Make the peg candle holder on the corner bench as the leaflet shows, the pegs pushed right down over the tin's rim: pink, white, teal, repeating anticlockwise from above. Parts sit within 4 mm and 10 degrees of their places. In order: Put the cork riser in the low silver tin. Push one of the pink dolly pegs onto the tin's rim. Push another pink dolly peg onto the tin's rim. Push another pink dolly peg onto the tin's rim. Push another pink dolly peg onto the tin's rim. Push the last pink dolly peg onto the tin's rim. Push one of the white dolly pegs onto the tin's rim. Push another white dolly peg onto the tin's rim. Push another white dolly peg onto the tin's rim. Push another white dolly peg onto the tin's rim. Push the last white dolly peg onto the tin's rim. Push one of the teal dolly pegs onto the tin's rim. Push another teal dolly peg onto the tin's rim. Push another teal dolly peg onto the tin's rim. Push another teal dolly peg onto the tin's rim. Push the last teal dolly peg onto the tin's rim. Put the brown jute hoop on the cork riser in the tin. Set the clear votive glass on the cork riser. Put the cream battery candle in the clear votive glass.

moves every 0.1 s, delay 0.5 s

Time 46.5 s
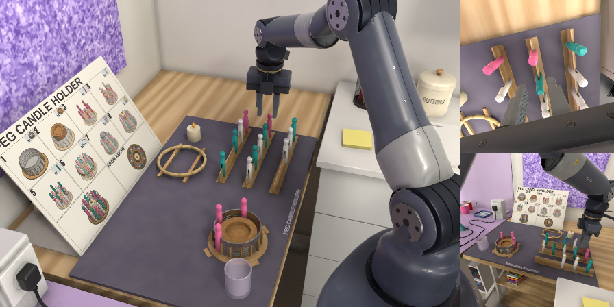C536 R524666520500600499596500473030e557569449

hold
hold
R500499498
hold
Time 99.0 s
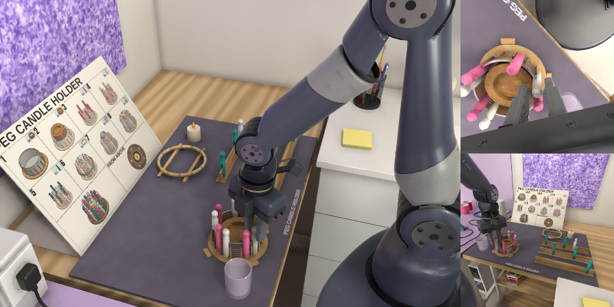C536 R511669414500600500570500428024e560544397

R497500554500493500500
R497500554501493500500
R498500554501492500500
R498500555501492500500
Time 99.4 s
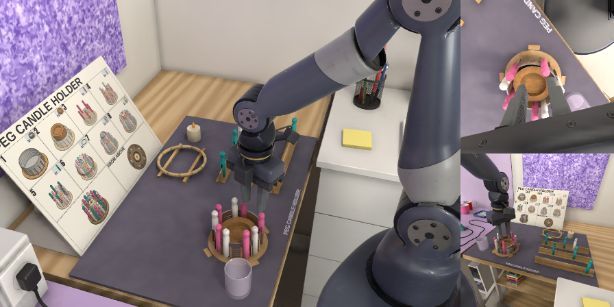C536 R510663433500600499577500436030e562543401

R498501555501493500500
R498502554501493500500
R498502554501492500500
R497502554500492500500
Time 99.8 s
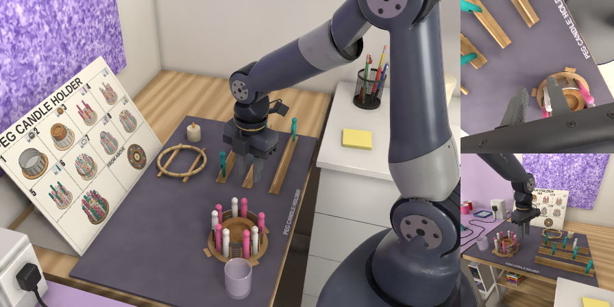C536 R508663453500600499582500443030e557547412

R497502554500492500500
R498502553501492500500
R498502553501493500500
R498502552501493500500
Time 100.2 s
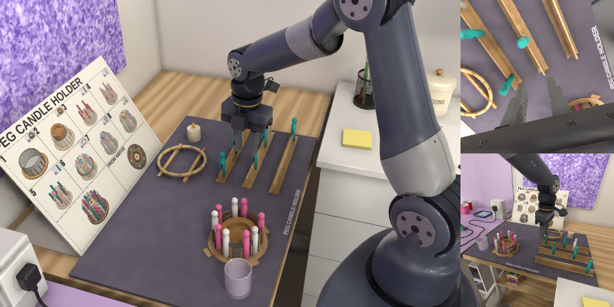C536 R507664477500600500588500453030e552554425

R499502544501493500500
R499501530501495500500
R499500516
R500499506
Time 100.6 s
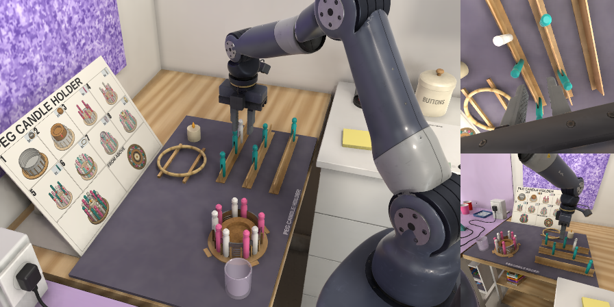C536 R505665503500600499594500465030e549565440

R501499501
hold
hold
hold
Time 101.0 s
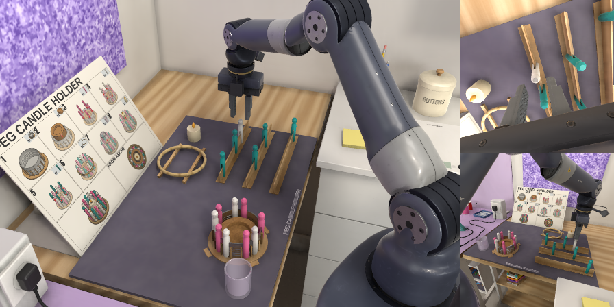C536 R504666515500600500596500471030e547574448

hold
R500499498
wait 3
R502507500500500501500
R502515500
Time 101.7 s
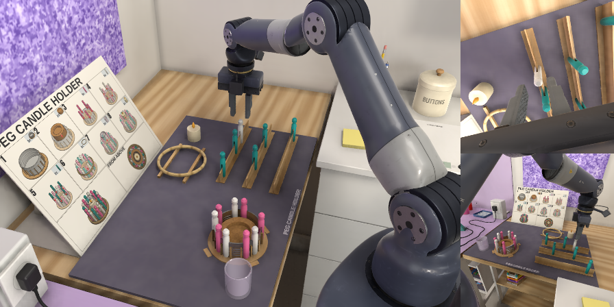C536 R504666515500600500596500470030e547574448

R502519499
R501519499
R501513499
R501506499
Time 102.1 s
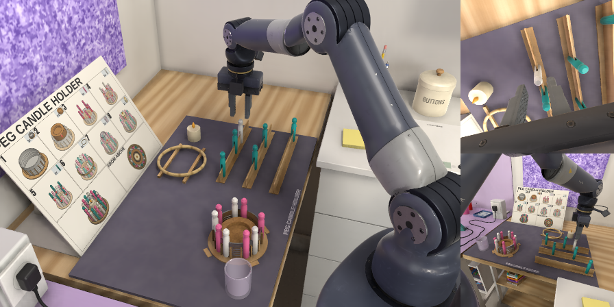C536 R504666515500600500596500471030e547574449

R501501499
hold
R501499500500500500480
hold
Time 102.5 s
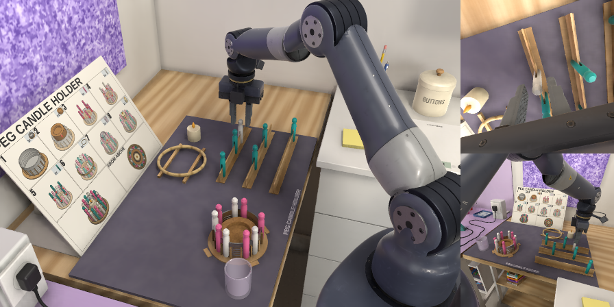C536 R505675515500600500596500470030e546577451

hold
hold
hold
hold
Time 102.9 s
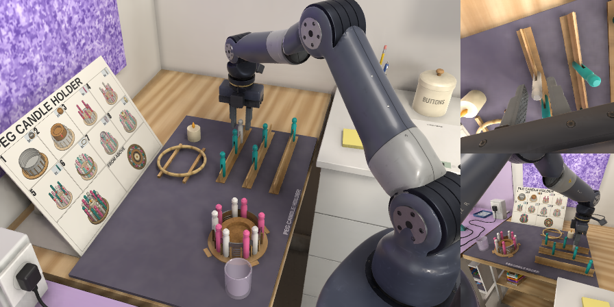C536 R505676515500600500596500470030e546577451

R500498499500500500497
R500491499500500500497
R501482499500500500506
R501470499500499501500
R501460498500497501500
R502454494500493500500
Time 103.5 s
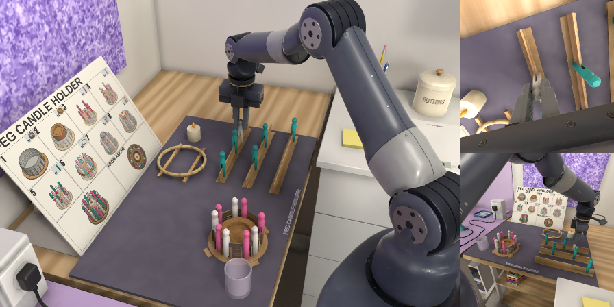C536 R505676515500600500596500470013e546577451

R502455487500490500500
R503471471500490500500
R505488455500490499500
R506498448500491499500
